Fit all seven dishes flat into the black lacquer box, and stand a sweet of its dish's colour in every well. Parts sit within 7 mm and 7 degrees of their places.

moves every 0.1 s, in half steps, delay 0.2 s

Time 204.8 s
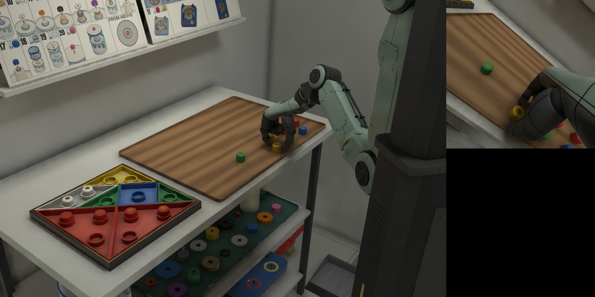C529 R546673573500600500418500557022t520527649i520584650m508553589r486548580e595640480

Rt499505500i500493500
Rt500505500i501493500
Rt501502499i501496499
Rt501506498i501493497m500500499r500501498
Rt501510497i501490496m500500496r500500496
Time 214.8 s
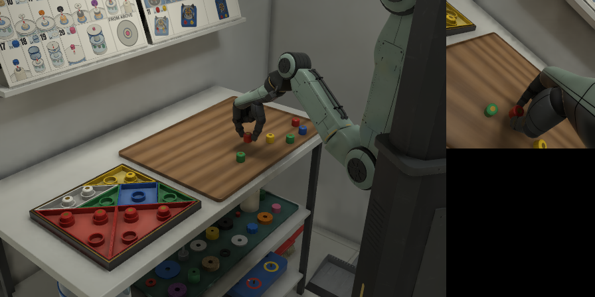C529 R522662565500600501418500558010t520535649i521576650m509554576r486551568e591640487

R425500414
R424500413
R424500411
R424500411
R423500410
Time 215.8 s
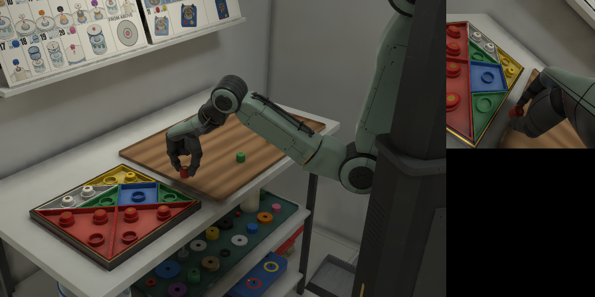C529 R479662515500600501418500558011t520535649i521576650m509554576r486551568e584640484

R421498409
R421500409
R422500407
R422500407
R423500410
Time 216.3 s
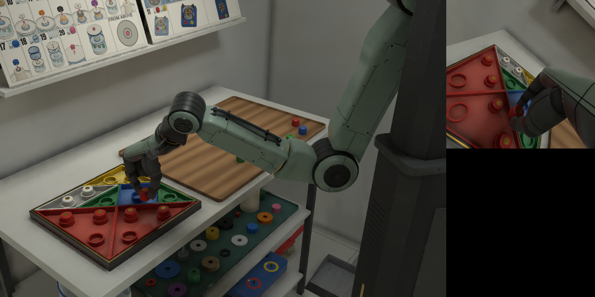C529 R456662489500600501418500558011t520535649i521576650m509554576r486551568e566636480

R427504415
R434510423
R453520446
R476528472
R491522491
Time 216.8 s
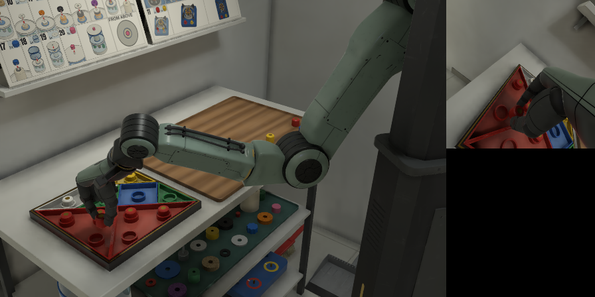C529 R437664465500600501418500557011t520535649i521576650m509554576r486551568e547628471

hold
hold
hold
R502508501t502510498i501490497r500501499
R502514501t501504499i501496499r500501500
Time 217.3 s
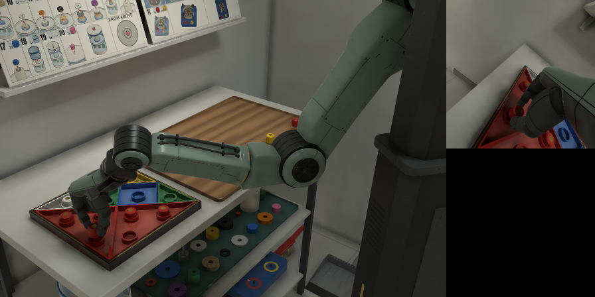C529 R435667463500600500418500557011t520535649i521576650m509554576r486551568e544626469

R502516501t499500500i500501500r500499500
R502516501t499499500r500499501
R500512500i500501500
R500504500t500499500
R500500500t501498500i500502500
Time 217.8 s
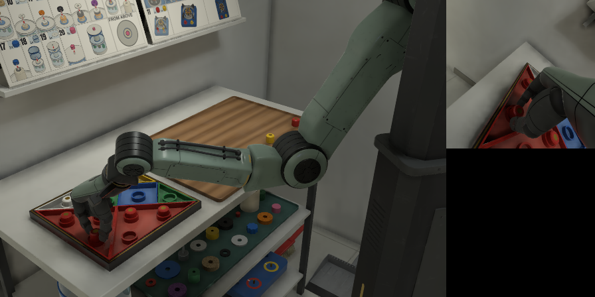C529 R435671463500600500418500557013t519534649i521578650m509554576r486550568e545627469

Rt500494500i499506500m500499502r500500501
Rt500491499i498511499m500499507r500499506
Rt500490500i499512500r500498507
Rt500493500i499508500m499500507r500498508
Ri500503500m499500507r500499506
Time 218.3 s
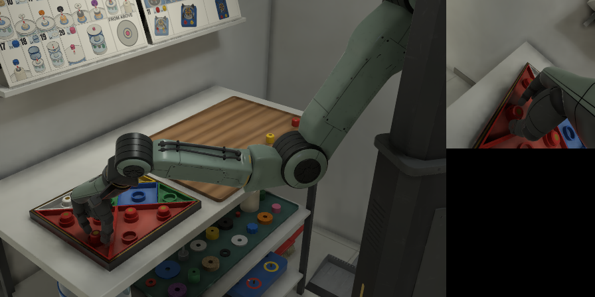C529 R435672463500600500418500557023t519527648i520586650m509552580r486550571e545627469

Rt499495500
R502498501m500500503
R502482501t499495500m500500502r500500501
R506464505t498495500
R530462529
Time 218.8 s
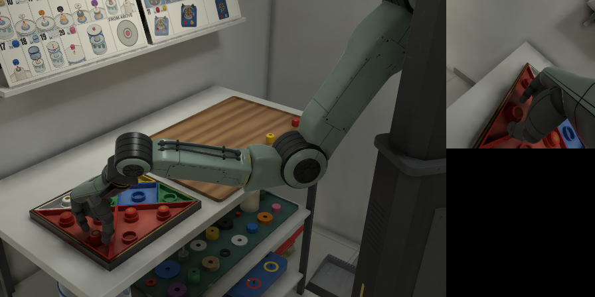C529 R435671464500600500418500557029t520523648i519591650m508552588r486548579e545627469

R557472559t500501500
R576486580
R586494590
R590500592
R590502592
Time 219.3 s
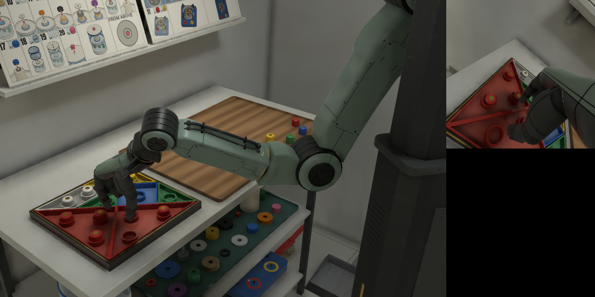C529 R448663477499600500418499557032t519521648i519591650m508552589r486548579e555632474

R589502594
R589500594
R589500594
R590502592
R588502591
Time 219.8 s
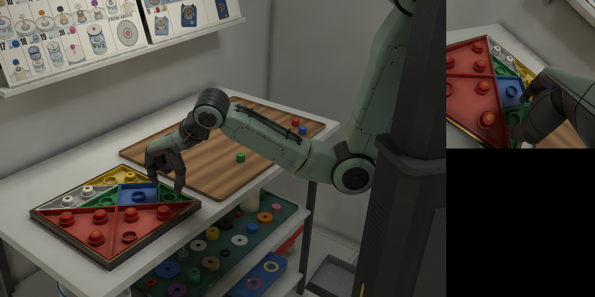C529 R473663503499600500418499557031t519521648i519591650m508552589r486548579e578639482

R586502590
R584502586
R579500582
R575500577
R573500576
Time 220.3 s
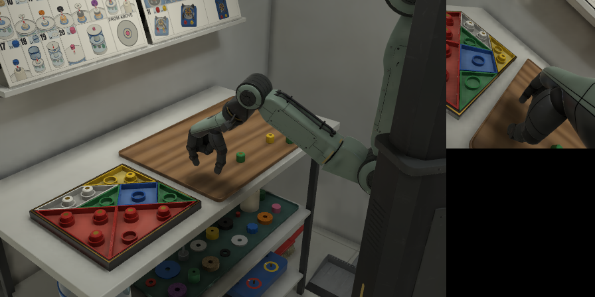C529 R497663528499600499418500557031t519521648i519591650m508552589r486548579e595640481

R573502576
R572500578
R573500576
R573500576
R573500576
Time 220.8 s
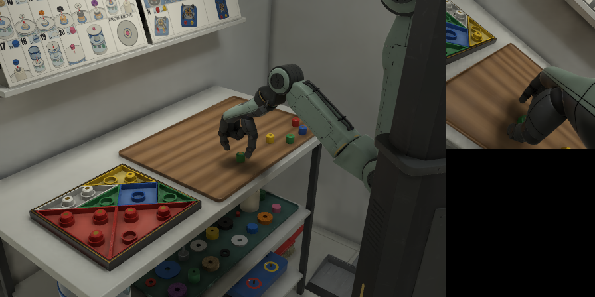C529 R518663549499600499418499557031t519521648i519591650m508552589r486548579e598640477

R574500579
R578502584
R583500588
R586500590
R588500591
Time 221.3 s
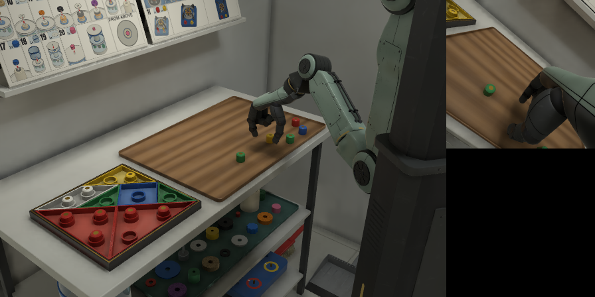C529 R539663571499600500418499557031t519521648i519591650m508552589r486548579e594640482

R588500591
R584500589
R577502581
R560508563
R536516539
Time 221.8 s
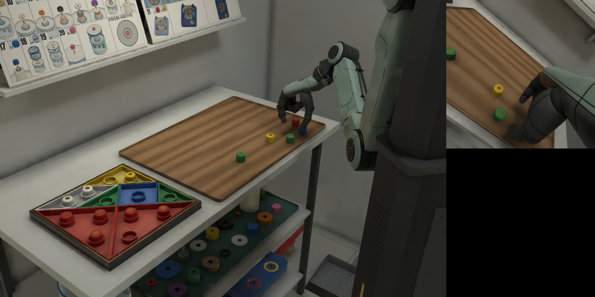C529 R563663596499600500418499557031t519521648i519591650m508552589r486548579e593638501

R516518517
R504510505
hold
hold
R500516500t500503500i500497500
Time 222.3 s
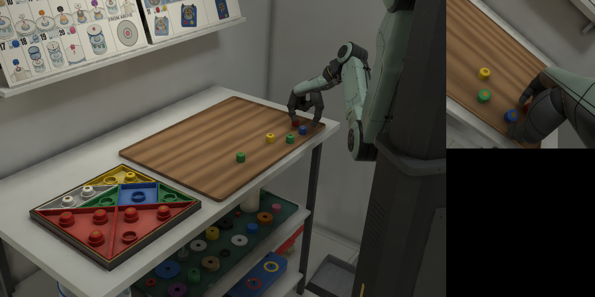C529 R571667604499600500418500557031t519521648i519591650m508552589r486548579e596636509

R500532500t500504500i500495500
R500530500t500504500
R500518500t500504500i500495500
R500510500t500503500i500495500
Rt500503500i500495500
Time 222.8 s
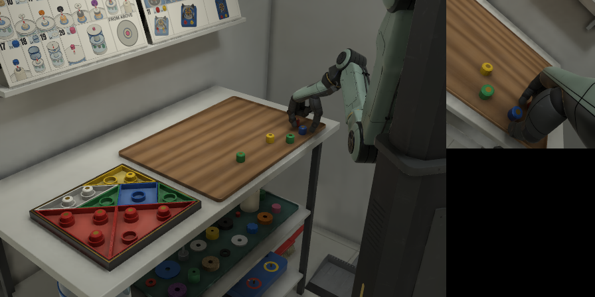C529 R571672604500600500418500557026t519525648i520587650m508552589r486548579e596637508

R498506499t500504500i500495500
Ri501495500
Rt500504500i501495500
Rt500505500i500495500
Rt500505500i500495500
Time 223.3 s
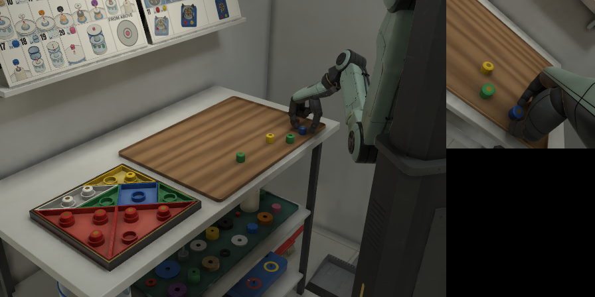C529 R571672604500600500418500557021t519526649i520580650m508552589r486548579e595637508

Rt500506500i500495500
R499506502t501507500i501495500
R499502502t501507500i501495500
R500480500t500502500i500498500
R494460495t500505498i500494498m500500499r500500499
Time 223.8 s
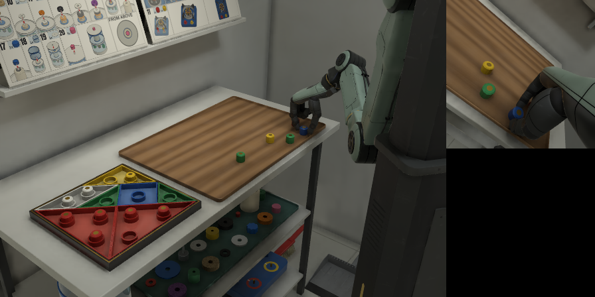C529 R571673604500600500418500557013t519531649i521574651m508552589r486548579e595637508

R468452474t500509498i501491497m500500496r500500497
R441454453t501511497i502489496r500500496
R420470433i502491497m500500496
R406486422t501512497i502490497m500500496r500500497
R400496419m500500496r500500497
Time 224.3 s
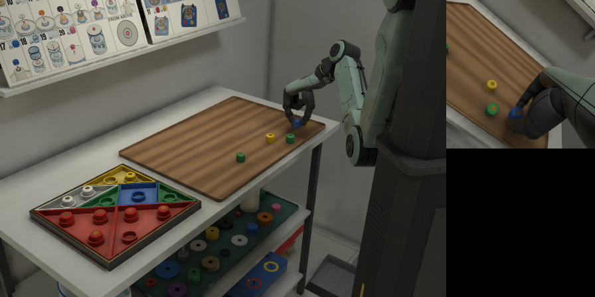C529 R561663597500600501418500557012t519531649i521572650m508552586r486548576e594637505

R402500420t501511498i501489497m500500496r500500497
R404502421m500500496r500501497
R405500423r500501497
R408500425m500500497r500501497
R410500426m500501497r500501497
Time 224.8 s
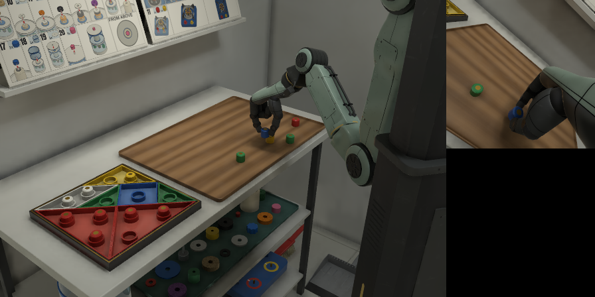C529 R534662574501600500418500557012t519532649i521573650m508553580r486549572e591640489

R410502426
R409500428
R410500426m500501499r500502499
R406500424
R405500423
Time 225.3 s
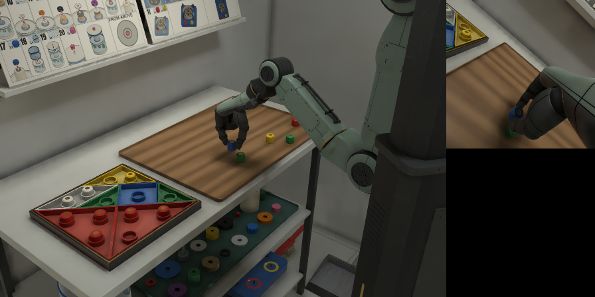C529 R509662553501600500418500558012t519532649i521573650m508554577r486550568e591640484

R403500422
R402500420
R400500419
R400500419
R400500419
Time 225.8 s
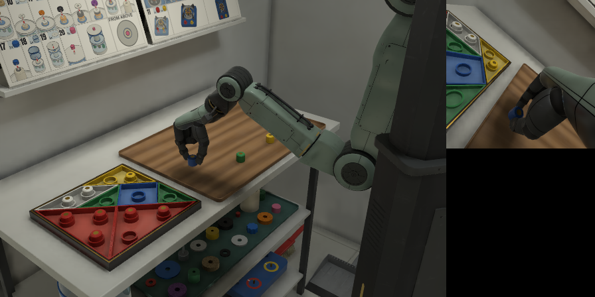C529 R482662531500600501418500558012t519532649i521573650m508555576r486552568e583639486

R405502423
R413508430
R432518444
R458526467
R481526485
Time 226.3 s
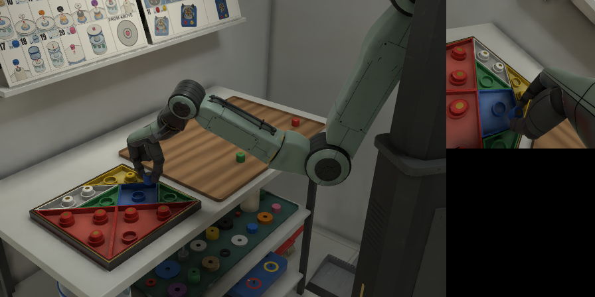C529 R455663510500600500418500557012t519532649i521573650m508555576r486552568e564636486

hold
hold
R501500503
hold
R499502502t501506499i501494499
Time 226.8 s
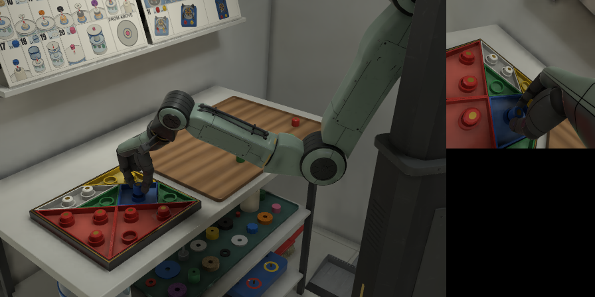C529 R451667506500600500418500557012t519532649i521573650m508555576r486552568e561635484

R498504504t500501500i500499500
R497508505t500499500i500501500
R498516504
R500520500t500499500i500501500
R502514501t500499500
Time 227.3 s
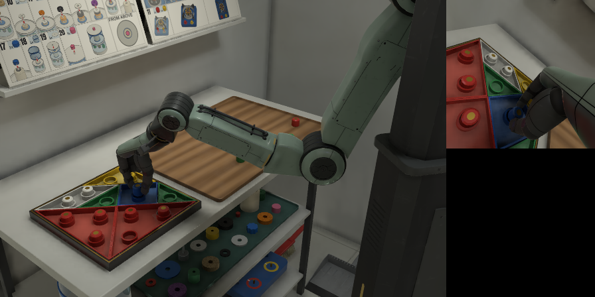C529 R451669507500600500418500557015t519531649i521574651m508555576r486552568e561635485

R500506500t500495500i499504500
Rt500493500i498512499m500498504r500498505
Rt500491500i498517498m500499504r500499506
Rt500492500i499514499m500500507r500499506
Rt501496500i500506500m500500507r500499506
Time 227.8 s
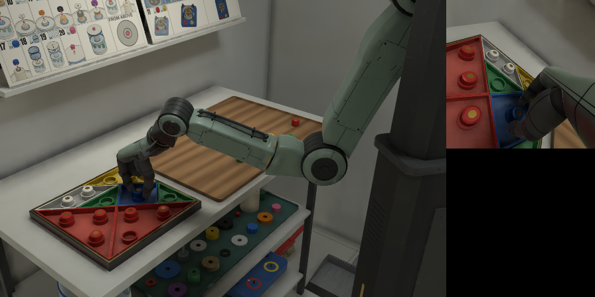C529 R451672507500600500418500557023t519525649i520582650m508553578r486551570e562635485

Rm500500507r500499505
R500490500t500502500m500499506r500498505
R500472500r500499503
R514462512
R543466538m500500501
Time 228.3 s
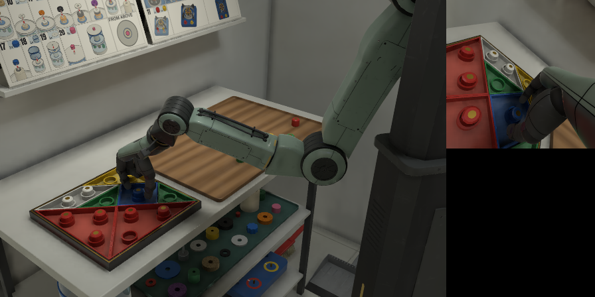C529 R451670507500600500418500557032t520520649i520591650m508553588r486549579e562635485

R570478561
R585488576
R593496582
R594500583
R594502583
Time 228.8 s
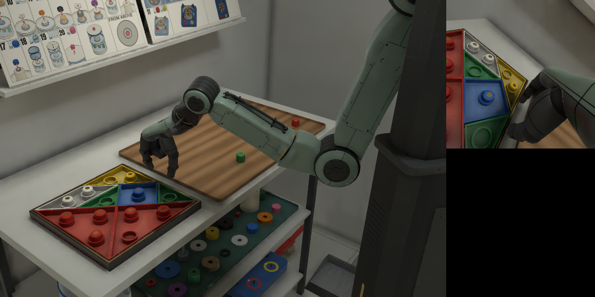C529 R467663522499600500418499557031t519522649i520591650m508552589r486548580e570637487

R593502585
R593500585
R593500582
R593502582
R593502582
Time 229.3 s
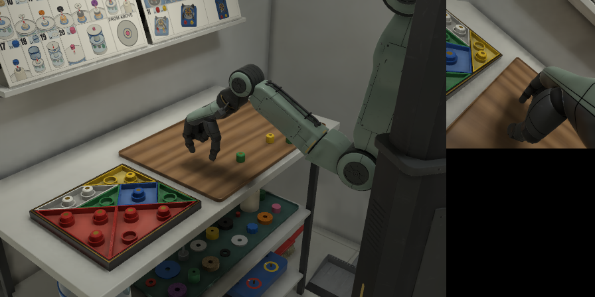C529 R493663545499600500418499557031t519522649i520591650m508552589r486548580e586640487

R592500584
R593500585
R593500585
R592500584
R589502580
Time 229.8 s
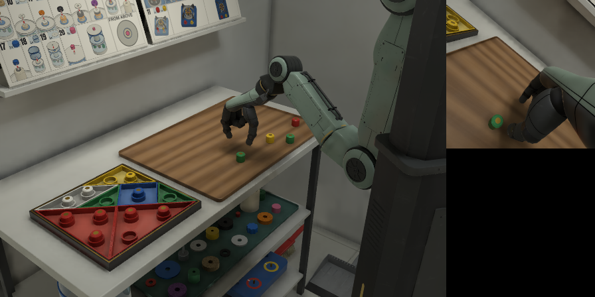C529 R520663568499600500418499557031t519521649i520591650m508552589r486548580e590640488

R582502572
R564506558
R538516535
R518520518
hold
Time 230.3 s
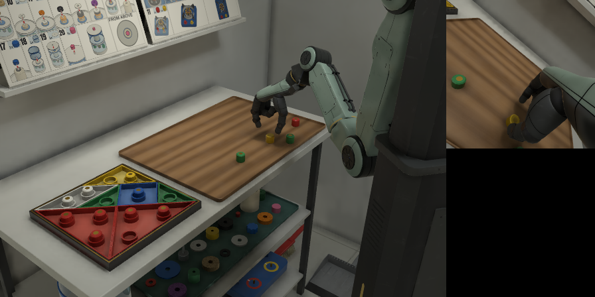C529 R541665587499600500418499557031t519522649i520591650m508552589r486548580e590639496

hold
hold
hold
R500518500t500504500i500497500
R500532500t500505500i500496500
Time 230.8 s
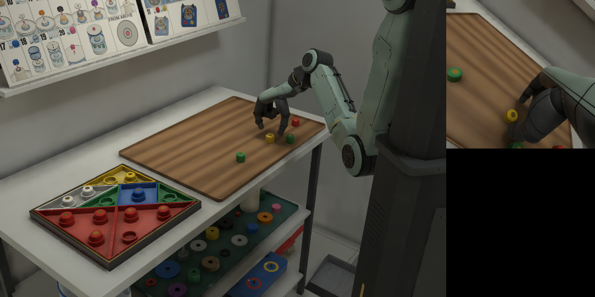C529 R543667589500600500418500557031t519522649i520591650m508552589r486548580e590639497

R498530499t500505500i500496500
R498520499t500505500i500496500
R501510498t500505500i500496500
Rt500505500i500496500
R500500500t500505500i500496500
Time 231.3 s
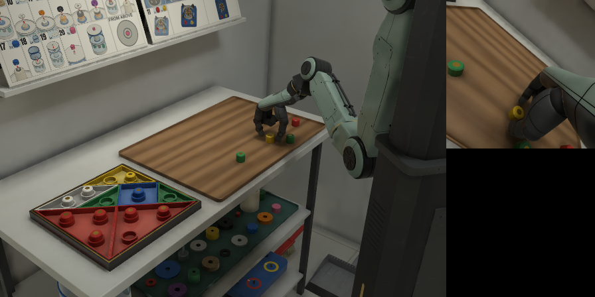C529 R542673589500600500418500557023t519528649i520586650m508552589r486548580e591639495

Rt500505499i500496500
Rt500505499i500496500
Rt500505500i500495500
Rt500503500i501495500
Rt500499500i501495500
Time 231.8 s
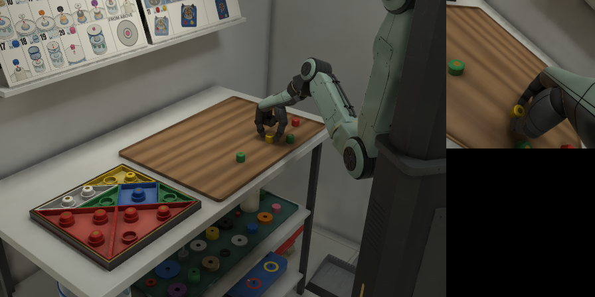C529 R542673588500600500418500557013t520535648i520581650m508552589r486548580e591639495

Rt500501499i500497499
R500498500t501506498i501494498m500500497r500500497
R500482500t501511497i501492497m500500496r500500496
R495464497500498500500
R472454485500490500500m500500496r500500496
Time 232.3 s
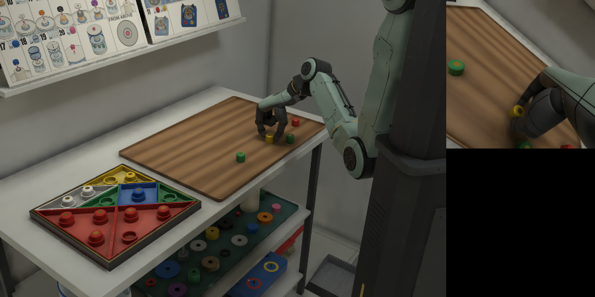C529 R542673588500600500418500557011t520535648i521577650m508553588r486548578e591639495

R444454469498482499500m500500496
R417468452498474499500m500500496r500500497
R401484444500466500500m500500496r500501497
R395494441500464500500
R395500438499464502500m500500496r500501497
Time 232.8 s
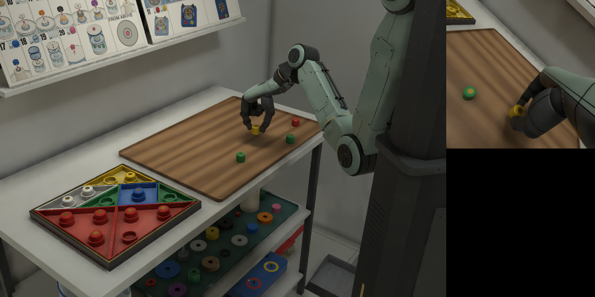C529 R528662580500600500410500543010t520536648i521577649m508553582r486548573e588639498

R395500438499464502500
R395500441499466502500m500501497r500501497
R394500440499466502500
R395500438499464502500
R394500440499464502500r500502499
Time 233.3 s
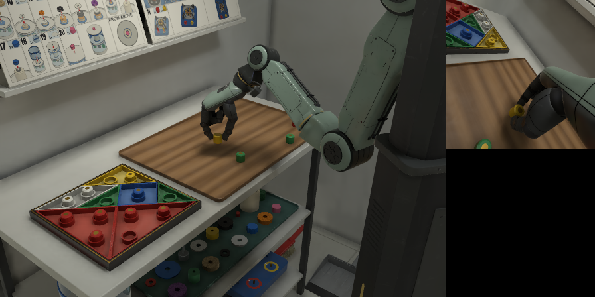C529 R499662564501600501401501511010t520536648i521578649m508553577r486550569e579637502

R394500440498464504500
R394500440498464504500
R394500440499466502500
R394500440499466502500
R395500441499464502500
